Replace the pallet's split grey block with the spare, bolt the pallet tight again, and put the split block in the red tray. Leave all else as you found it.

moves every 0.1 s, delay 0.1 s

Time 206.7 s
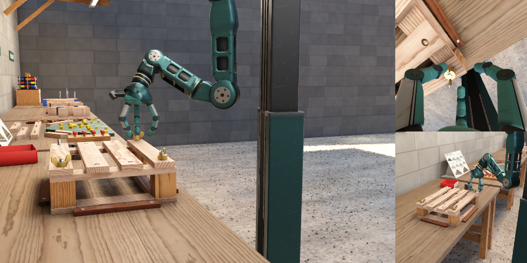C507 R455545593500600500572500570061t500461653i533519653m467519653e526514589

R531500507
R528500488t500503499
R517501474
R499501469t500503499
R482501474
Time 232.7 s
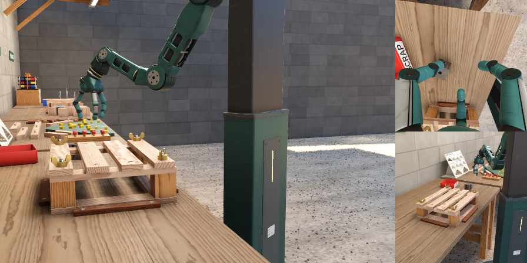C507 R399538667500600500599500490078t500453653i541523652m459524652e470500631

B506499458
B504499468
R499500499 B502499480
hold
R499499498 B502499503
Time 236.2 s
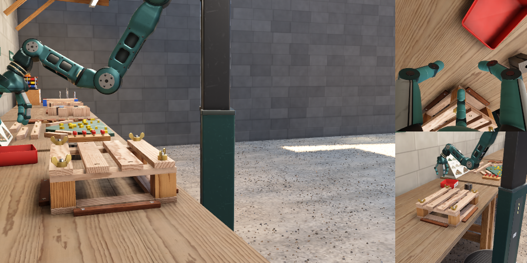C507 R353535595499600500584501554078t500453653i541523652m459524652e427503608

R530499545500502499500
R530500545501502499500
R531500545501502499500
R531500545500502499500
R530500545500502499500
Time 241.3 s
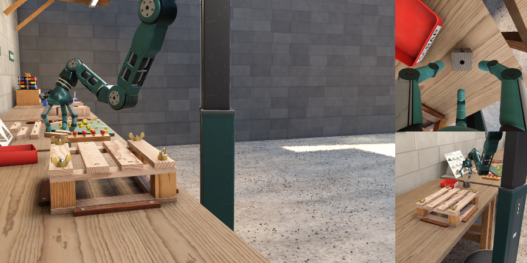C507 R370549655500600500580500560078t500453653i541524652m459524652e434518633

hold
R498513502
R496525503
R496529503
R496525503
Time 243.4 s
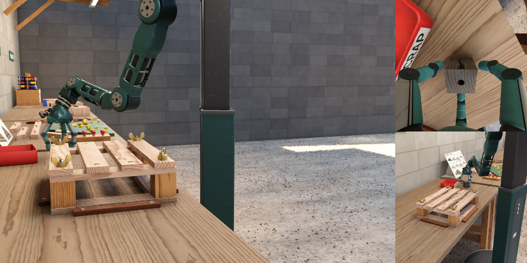C507 R368567657500600500580500560078t500453653i541524652m459524652e437520632

Rt500501500i499500500m501500500
Rt500507500i494497500m506497500
Rt500512500i490494500m510494500
Rt500512500i490494500m510494500
Rt500504499
Rt500502499i496498499m502499499
Rt500507498i491495497m505497498
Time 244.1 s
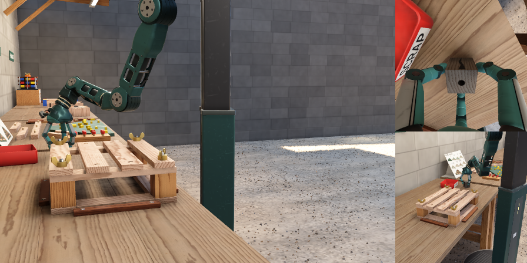C507 R368567657500600500580500560059t500461653i534520653m469518652e437520632

Rt500511497i487493496m509495497
Ri488493496
R500495500t500514497i486492496m510494497
R500489499
R495479496
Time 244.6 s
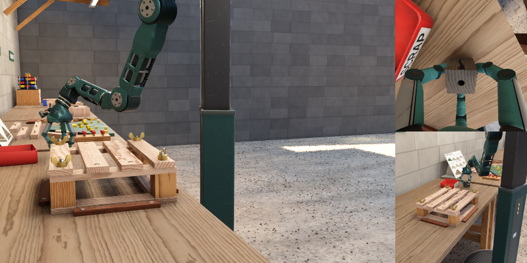C507 R368565657500600500580500560056t500463653i533519652m471517651e437520632

R488469491
R477468483
R467475474500499499500
R461484469500498499500
R458490467500498500500
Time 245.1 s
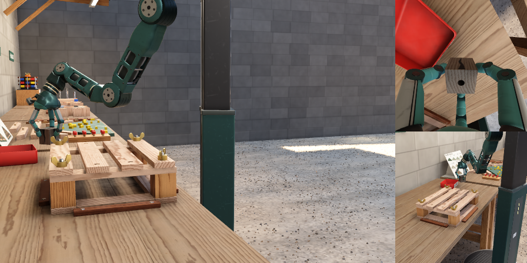C507 R357552648501600500580499561056t500463653i533519652m471517651e428516632

R458494467500498501500
R459497468500498501500
R465498473t500513496i486491495
R473499479500499500500
R485500488
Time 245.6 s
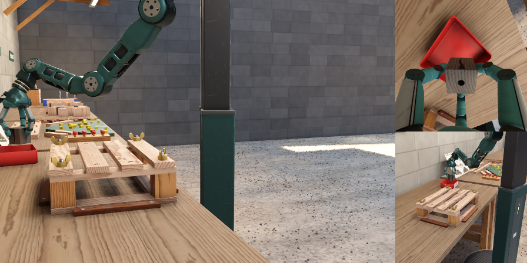C507 R336550632501600500578499563056t500463653i533519652m471517651e413506627

R495499496
R500499500
hold
R500500500i486491495
Ri486491495
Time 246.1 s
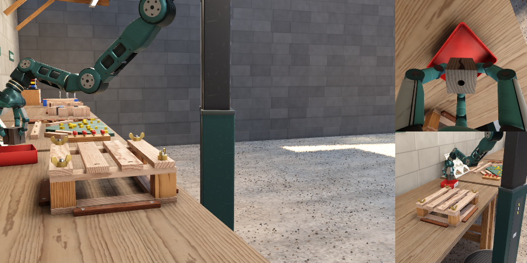C507 R333550630501600500577499563056t500463653i533519652m471517651e410503625

Ri486490495
R500507500500500501500i486490496
R500518501499500501500i486490496
R500529501i486490496
R500533501i486490495
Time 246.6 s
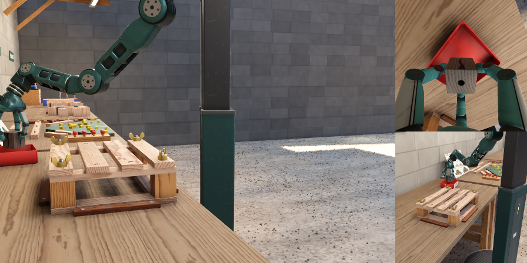C507 R333555630500600500577500563056t500463653i533519652m471517651e410504625

R500529500i486490495
R500519500i486490495
R500509500i486490495
R501503500i486490495
Ri486490495
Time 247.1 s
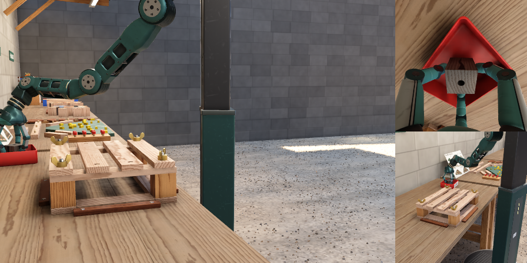C507 R333566630500600500577500563056t500463653i533519652m471517651e411504626

Ri486490496
Rt500512497i488491497m508495498
Rt500505499i494496499m504498499
R500500500t500499500i500500499m499500500
Rt500499500i501500500
Rt500499500i501501500m498501500
R499490500t500498500i501501500m498501500
R499474500t500496500i503502500m497502500
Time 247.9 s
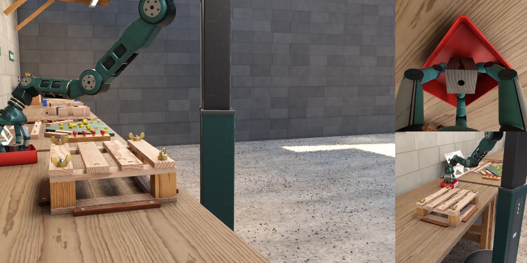C507 R333566630500600500577500563060t500461653i535520652m470517651e411504625

R500462500t500491500i509505500m490506501
R502458500t500487500i512507500m485508501
R504457500t500488500i511506500m486508501
R506457500i506503500
R510460499
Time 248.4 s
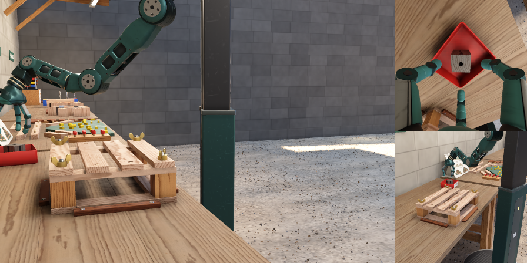C507 R334545630500600500577501563091t500446653i547527652m455526653e410504626

R515463498m498501500
R519474497
R519486497
R513495498
hold
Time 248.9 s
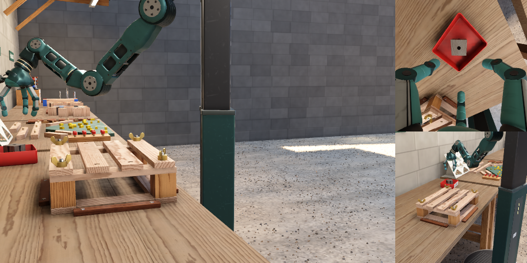C507 R343531629499600500577501563094t500444653i548528652m452528653e412505626

hold
hold
R500500500
hold
hold
hold
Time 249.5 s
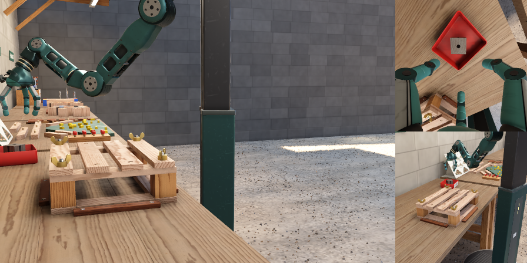C507 R343531629500600500577500563094t500444653i548528652m452528653e412506626

hold
hold
hold
hold
hold
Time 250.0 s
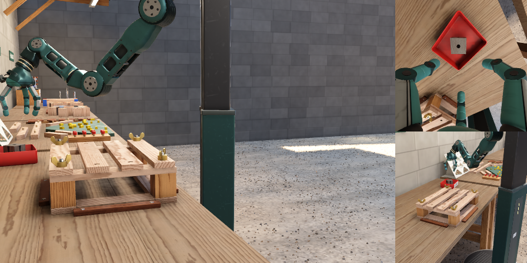C507 R343531629500600500577500563094t500444653i548528652m452528653e412506626

hold
hold
hold
hold
hold
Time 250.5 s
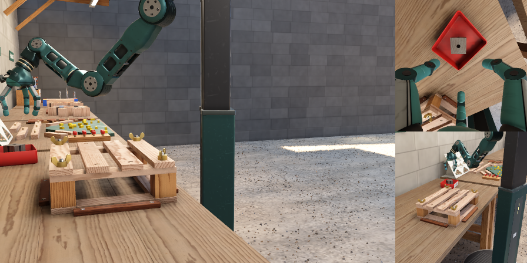C507 R343531629500600500577500563094t500444653i548528652m452528653e412506626

done
